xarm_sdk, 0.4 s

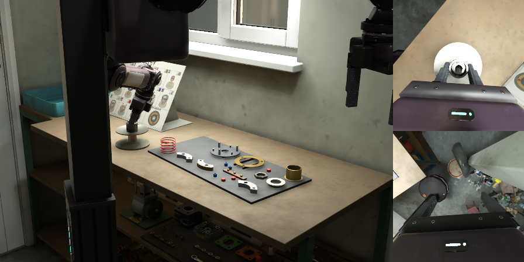R 343 -494 1227, 0 0 -100, 0 -100 0, 110. L 135 629 885, -33 18 -93, 47 88 0, 44. Base. Camera -236 -1201 1466, 31 90 -31, 94 -33 0
right.set_servo_cartesian([343.0, -494.2, 1227.1, -180.0, 0.1, 0.0])
right.set_gripper_position(850)
left.set_servo_cartesian([135.3, 629.2, 884.5, 179.8, -22.0, 151.8])
left.set_gripper_position(337)
base.move(0.0, 0.0, 0.0)

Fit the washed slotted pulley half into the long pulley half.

right.set_servo_cartesian([343.3, -493.8, 1227.3, -180.0, 0.1, 0.0])
left.set_servo_cartesian([135.9, 629.0, 850.4, 179.9, -22.2, 151.8])
left.set_gripper_position(437)
base.move(0.0, -0.1, 0.0)
